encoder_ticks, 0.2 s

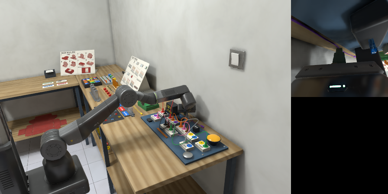R joints 6 73 17 41 71 110, 896 1 816, 39 59 -71, -83 56 0, 0. Torso joints 314. Base. Camera 52 -1012 1483, 44 81 -38, 87 -49 -6
2118,2879,2239,2520,2857,3304,0,314,0,0,2048

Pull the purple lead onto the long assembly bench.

2111,2870,2220,2485,2882,3328,0,314,0,0,2048
